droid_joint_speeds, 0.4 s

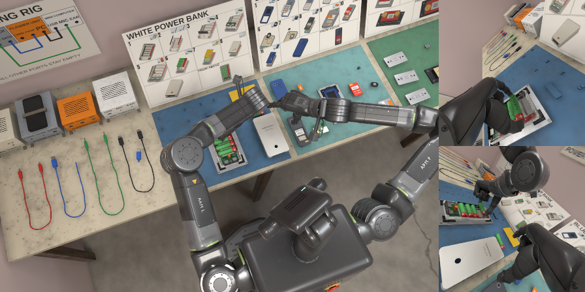R joints 126 64 -120 126 69 -31 35, 485 -160 100, 20 17 -97, 74 62 26, 60, tips 15 -4 125, 15 98 126, 6 44 74, -10 40 66, -21 39 60. L joints 115 1 -114 77 99 -106 158, 514 52 54, 0 1 -100, 0 -100 -1, 41, tips 15 -8 125, 15 -82 125, 7 -45 63, -10 -42 56, -22 -41 51. Torso joints 186. Base. Camera 55 209 1279, 32 -10 -94, -34 -94 -1

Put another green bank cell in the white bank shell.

[0.00, 0.00, 0.00, 0.00, 0.00, 0.00, 0.00, 0.37, 0.000, 0.000, 0.000, 0.000, 0.000, 0.000, 0.000, 0.000, 0.000, 0.000, 0.000, 0.000, 0.000, 0.000, 0.000, -0.01, 0.03, 0.01, 0.04, 0.01, 0.02, 0.05, 0.74, 0.000, 0.000, 0.000, 0.000, 0.000, 0.000, 0.000, 0.000, 0.000, 0.000, 0.000, 0.000, 0.000, 0.000, 0.000, 0.000, 0.000, 0.000, 0.000]
